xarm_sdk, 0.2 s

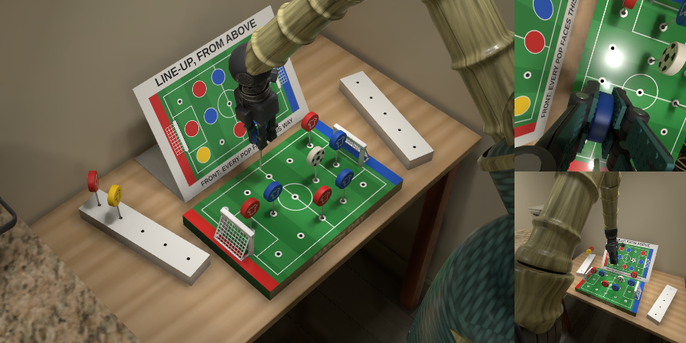R 725 -270 186, -2 -15 -99, -99 13 0, 14. Camera 10 686 1462, 39 -52 -76, -79 -61 0
arm.set_servo_cartesian([725.0, -270.2, 185.9, 179.9, -8.8, -97.4])
arm.set_gripper_position(109)

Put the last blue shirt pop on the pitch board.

arm.set_servo_cartesian([716.5, -288.6, 163.6, 180.0, -8.9, -97.9])
arm.set_gripper_position(87)
